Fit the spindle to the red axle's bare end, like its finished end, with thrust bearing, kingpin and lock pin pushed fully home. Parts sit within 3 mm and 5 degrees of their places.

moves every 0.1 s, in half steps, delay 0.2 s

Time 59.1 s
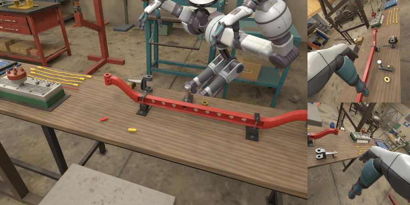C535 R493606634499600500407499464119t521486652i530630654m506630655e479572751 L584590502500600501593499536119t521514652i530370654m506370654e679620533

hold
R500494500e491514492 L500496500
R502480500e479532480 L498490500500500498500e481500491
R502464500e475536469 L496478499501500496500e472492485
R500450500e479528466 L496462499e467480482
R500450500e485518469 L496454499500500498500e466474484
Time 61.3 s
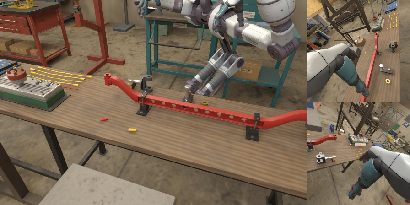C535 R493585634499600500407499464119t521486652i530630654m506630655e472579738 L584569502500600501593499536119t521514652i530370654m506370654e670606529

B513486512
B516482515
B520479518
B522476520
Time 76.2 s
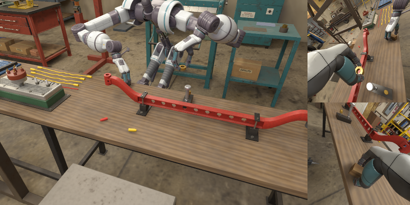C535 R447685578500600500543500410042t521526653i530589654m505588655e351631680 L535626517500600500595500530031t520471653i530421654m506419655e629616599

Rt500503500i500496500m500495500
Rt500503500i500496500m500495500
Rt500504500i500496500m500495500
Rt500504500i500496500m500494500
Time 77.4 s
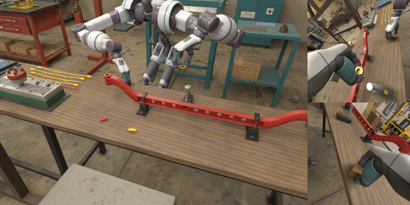C535 R447685578500600500543500410025t522532653i530578655m506577655e351630680 L535626517500600500595500530031t520471653i530421654m506419655e629616599

R516484489500470500500
R520496487500464498500 Lt505463488m501515494
R523500486500460498500
R521500485500460500500
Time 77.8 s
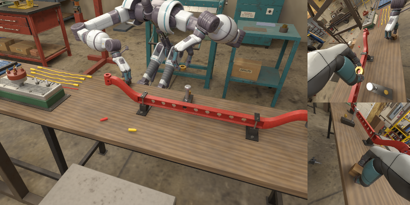C535 R449682576500600500554500416025t522533653i529578654m505577655e352628677 L535626517500600500595500530031t520471653i530421654m506419655e629616599

R521498483500460500500e520492467
R521498483500460498500e522496467
R521498485500460498500
R522500488500462500500
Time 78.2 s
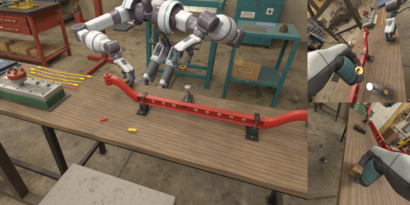C535 R454682573500600500575500434025t522533653i529579654m505577655e355627672 L535626517500600500595500530031t521471653i530421654m506419655e629616599

R520500487500464500500
R516504489500470500500
R509514493500482500500
R502520498500492500500t500511497i500494498m500495498
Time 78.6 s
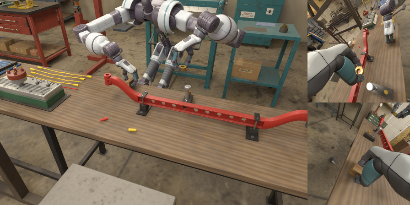C535 R458682571500600500590500457025t522533653i529579654m505577655e360628665 L535626517500600500595500530031t521471653i530421654m506419655e629616599

R500514500t500502500i500499500m500499500
R500504500t500499500i500501500m500501500
hold
Rt500500499i500501500m500501500
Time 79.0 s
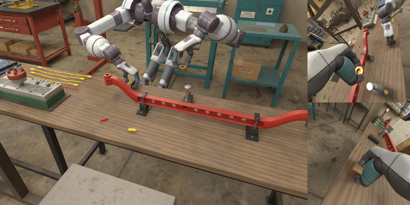C535 R459685570500600500594500465026t522532653i529579654m505577655e363631663 L535626517500600500595500530031t521471653i530421654m506419655e629616599

Rt500499500i500501500m500501500
R500500500t500496500i500504500m500504500
Rt500492500i500508500m500511499
Rt500490500i500511500m500514499
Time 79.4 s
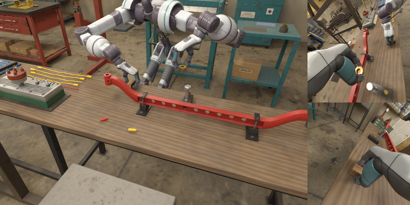C535 R459685570500600500594500465029t522530653i529580654m505579655e363631663 L535626517500600500595500530031t521471653i530421654m506419655e629616599

Rt500494500i500509500
Rt500498500
Rt500501500
R500492500
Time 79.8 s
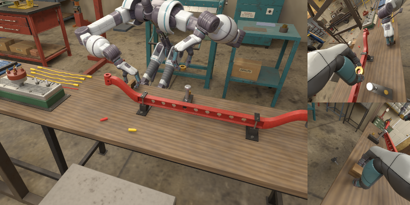C535 R459685570500600500594500465050t522522653i529591654m505592654e363631663 L535626517500600500595500530031t521471653i530421654m506419655e629616599

R500470500e497478495
R502446502500502500500t500498500i500503500m501503500e490464498
R504426511500510500500
R508428522500520500500
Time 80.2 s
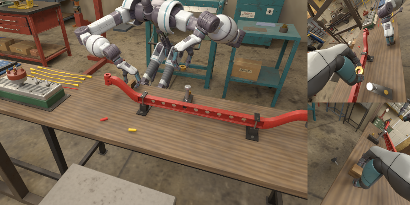C535 R459683570500600500594500465051t522522653i529593654m505594654e363630663 L535626517500600500595500530031t521471653i530421654m506419655e629616599

R512448535500530500500
R515470545500538500500t500499500
R516480547500542500500
R515480543500538500500e478468523
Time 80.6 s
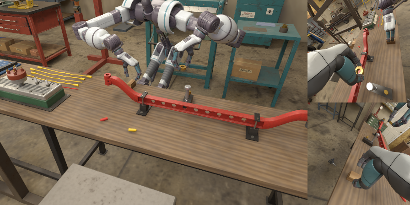C535 R461670573500600500588500453055t522520653i529596654m506597654e359621665 L535626517500600500595500530031t521471653i530421654m506419655e629616599

R513484533500530500500
R508490522500520500500
R506496511
hold
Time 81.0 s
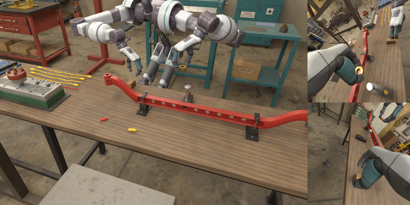C535 R464666582500600499573500432056t522520653i529596654m506597654e354615670 L535626517500600500595500530031t521471653i530421654m506419655e629616599

hold
hold
B499501501
B497503502
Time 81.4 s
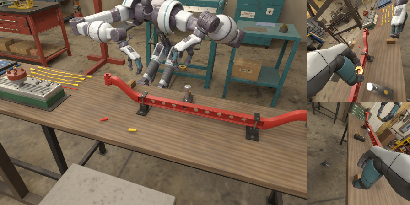C535 R464665583500600500570500429056t522520653i529596654m506597654e354615670 L535626517500600500595500530031t521471653i530421654m506419655e629616599

R500500500500502500500 Lt505463488m500515493 B494507504
B491512506
B487516508
B483520511
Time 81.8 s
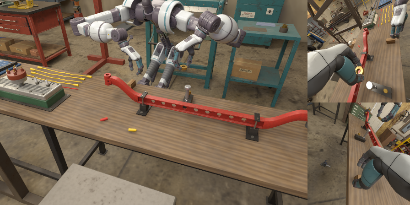C535 R466665583500600500571499429056t522520653i529596654m506597654e356615669 L537626517500600500595500530031t521471653i530421654m506420655e631616599

B480524513
B477527515
B474530516
B472533518
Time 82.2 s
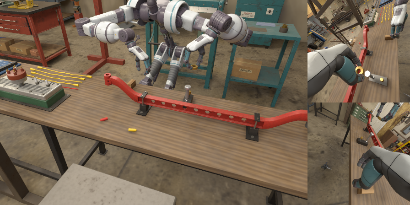C535 R481665583500600500572499431056t522520653i529596654m506597654e367615665 L554626518500600500594500533031t522471653i530421654m505420654e644616604

B470536519
B468537521
B467538521
B466539522
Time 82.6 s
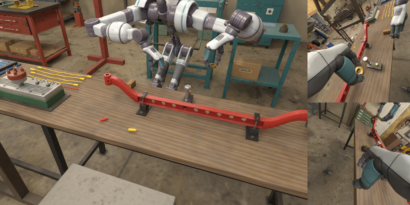C535 R505665582500600500576499435056t522520653i529596654m506597654e388615659 L581626522500600500593500538031t522471653i530421654m505420654e667616611

B466540522
B466540522
B467540521
B467539521
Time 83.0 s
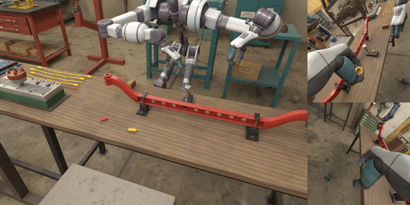C535 R535665584500600500580500439056t522520653i529596654m506597654e413615654 L615626529500600500590500543031t522471653i530421654m505420654e695616623

B468537520
B470535519
B472532518
B475530517
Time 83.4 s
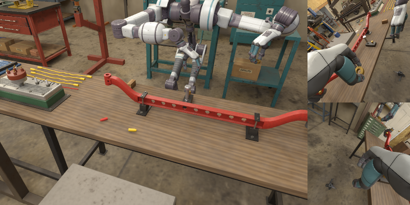C535 R564665587500600500583500444056t522520653i529596654m506597654e438615649 L647626536500600500587500549031t522471653i530421654m505420654e722616636

Lt503463488i499522492 B477527515
B480524513
B483519511
B487515508
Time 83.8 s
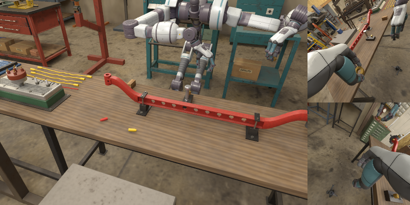C535 R587665591500600500586500448056t522520653i529596654m506597654e458615647 L672626544500600500585501553031t522472653i529421654m505420654e742616647

B491511506
B495507504
hold
hold
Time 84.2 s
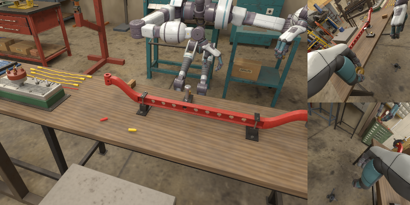C535 R599665594500600500587500450056t522520653i529596654m506597654e469615646 L686626550500600500584501555031t522472653i529421654m505420654e753616654

hold
Lt502463488
hold
hold
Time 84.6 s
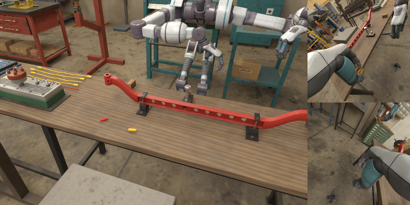C535 R600665594500600500587500451056t522520653i529596654m506597654e470615646 L687626550500600500583500555031t522472653i529421654m505420654e754616654

hold
hold
hold
R500504500e498512502 L500502500
